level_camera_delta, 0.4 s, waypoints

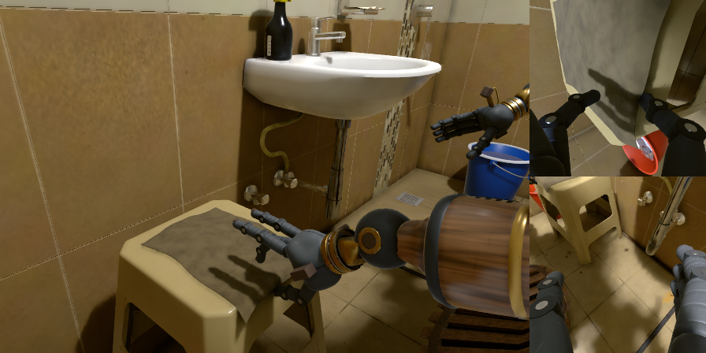R 511 288 895, -83 55 -7, -14 -7 99, 126, tips 0 -75 145, 23 74 147, 0 74 147, -23 74 147. L 22 402 492, -59 64 49, 50 76 -41, 45, tips 0 34 145, 23 -102 129, 0 -28 147, -23 -102 129. Camera 881, 1 41 91, 100 -3 0

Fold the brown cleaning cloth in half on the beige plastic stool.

L502499498500500500483t500491500i500499500m500510500r500499500
